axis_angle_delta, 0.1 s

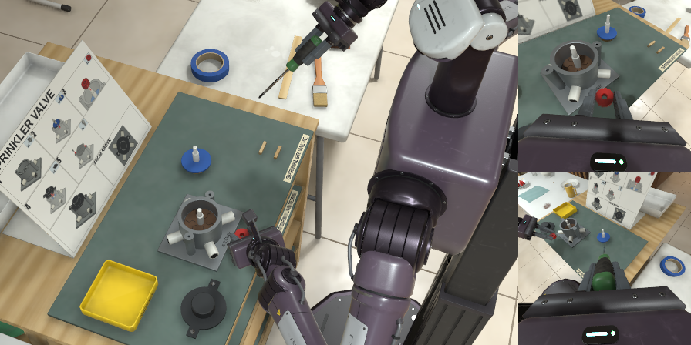R 384 -339 272, 54 55 -64, 71 -70 0, 29. L 383 66 84, 54 -53 -66, -70 -71 0, 32. Base. Camera 91 801 1434, 19 -55 -81, -94 -35 1

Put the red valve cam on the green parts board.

right position: 0.0 0.0 0.0; rotation: 0.86 -0.50 -0.07 0.1; gripper: 0.0
left position: -0.9 0.0 -3.3; gripper: 0.0
base: 0.0 0.0 0.0
